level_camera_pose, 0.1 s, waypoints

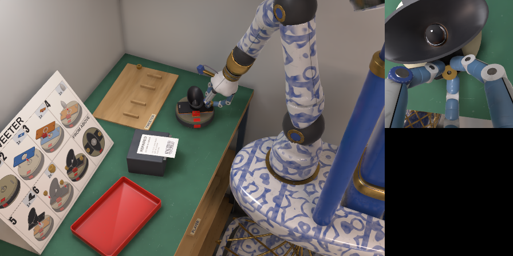R 78 1068 1091, -36 93 10, 66 18 73, 13, tips 0 -14 146, 16 1 146, -8 11 144. Base. Camera 1946, 1 74 67, 100 -1 0
R519767523464593510566518573013t500500500i500500500m500500500 B500500500

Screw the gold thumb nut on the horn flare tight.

R519767523464593509566518573017t500497500i503501500m498501501 B500499500
